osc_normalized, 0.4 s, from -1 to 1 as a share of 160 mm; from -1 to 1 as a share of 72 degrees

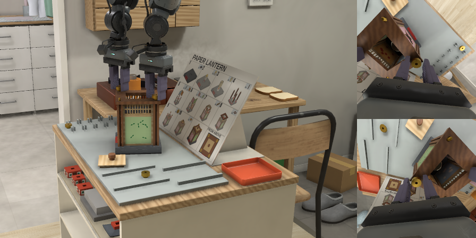R 412 -31 959, 0 0 -100, -44 90 0, 35. L 345 110 959, 0 0 -100, -43 90 0, 35. Base. Camera -182 -1397 1362, 42 85 -31, 90 -44 2

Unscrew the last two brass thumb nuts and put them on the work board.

[0.000, -0.001, -0.003, 0.000, 0.001, -0.013, 1.00, 0.000, 0.000, 0.000, 0.000, 0.000, -0.016, 1.00, 0.000, 0.000, 0.000]
